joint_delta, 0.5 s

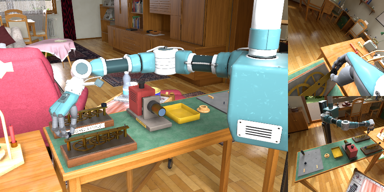R joints 88 8 -90 54 114 -60 -44, 636 130 105, -1 1 -100, 13 99 0, 17, tips 16 29 124, 24 60 126, 6 62 126, -10 43 56, -22 42 51. Torso joints 601. Base. Camera 7 810 553, 41 -85 -34, -90 -44 -1

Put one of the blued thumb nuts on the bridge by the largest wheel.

R497504501501499500497485t500509497i499496499m500494497r500500500l501499500 B500500500
